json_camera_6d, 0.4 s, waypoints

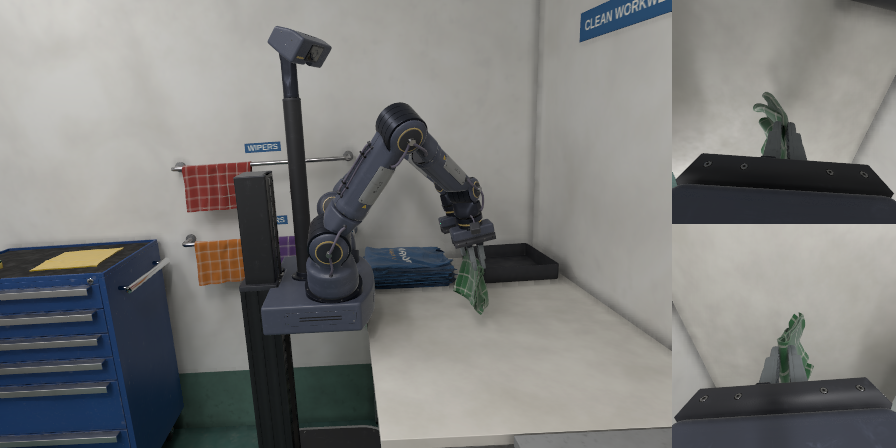R 402 115 1259, 27 92 29, -96 25 9, 11. L 405 84 1392, 27 95 12, 96 -27 -6, 7. Base. Camera 1420, -7 -97 -22
{"right": {"position": [0.402, 0.115, 1.259], "rotation": [-0.013, 0.302, -0.953, -0.962, 0.255, 0.094], "gripper": 0.011}, "left": {"position": [0.405, 0.084, 1.392], "rotation": [0.024, -0.136, 0.990, 0.962, -0.267, -0.060], "gripper": 0.007}, "base": [0.000, 0.000, 0.000]}

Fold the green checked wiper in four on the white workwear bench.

{"right": {"position": [0.440, 0.117, 1.256], "rotation": [-0.006, 0.305, -0.952, -0.938, 0.327, 0.111], "gripper": 0.007}, "left": {"position": [0.444, 0.086, 1.390], "rotation": [0.016, -0.136, 0.991, 0.940, -0.335, -0.061], "gripper": 0.004}, "base": [0.000, 0.000, 0.000]}
